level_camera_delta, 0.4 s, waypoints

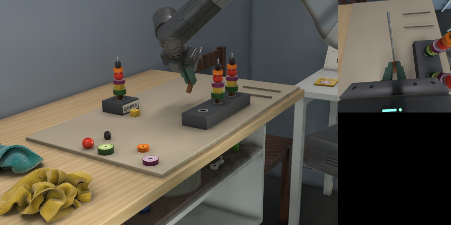R 55 365 1449, 30 83 46, 84 0 -54, 11. Base. Camera 461, -1 31 95, 100 3 0

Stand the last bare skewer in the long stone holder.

R515488375547503470490 B500500500
